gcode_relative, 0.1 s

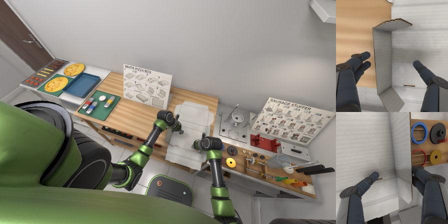R 411 -123 871, 16 -27 -95, -1 -96 27, 57, tips 0 -38 146, 12 36 146, -12 36 147. L 483 107 891, 19 9 -98, -7 -99 -11, 94, tips 0 56 145, 12 -55 147, -12 -55 147. Base. Camera 96 23 1737, 52 17 -84, 32 -95 0

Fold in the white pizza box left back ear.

T1 G91 G1 X0.0 Y0.0 Z0.0 A0.0 B0.0 C0.0 S63.0
T1 M100 (index) 0.0 -1.1 -0.3
T2 G91 G1 X0.2 Y-7.6 Z-5.0 A0.1 B-0.2 C0.2 S97.2
